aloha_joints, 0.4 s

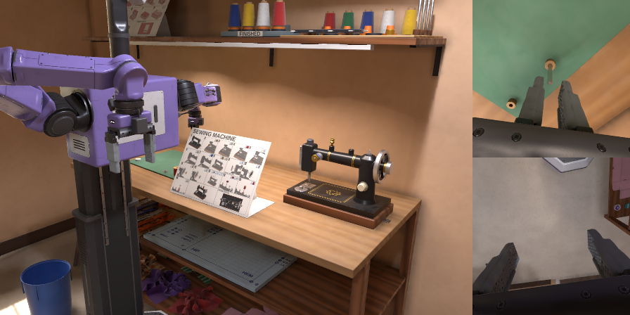R joints 151 58 49 129 -28 -101 89, 368 -211 1154, 0 0 -100, 0 100 0, 94. L joints 110 108 -98 46 114 -93 -96, -318 689 928, 0 0 -100, -49 87 0, 22. Torso joints 825. Base. Camera 1143 -769 1445, -60 74 -29, 78 63 1
[1.916, 1.882, -1.707, 0.796, 1.997, -1.628, -1.668, 0.24, 2.640, 1.018, 0.853, 2.256, -0.483, -1.771, 1.562, 1.00, 0.825, 0.000, 0.000, 0.000]

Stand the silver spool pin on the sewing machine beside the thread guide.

[2.004, 1.937, -1.695, 0.723, 1.898, -1.512, -1.675, 0.24, 2.640, 1.019, 0.852, 2.256, -0.483, -1.771, 1.561, 1.00, 0.825, 0.000, 0.000, 0.000]
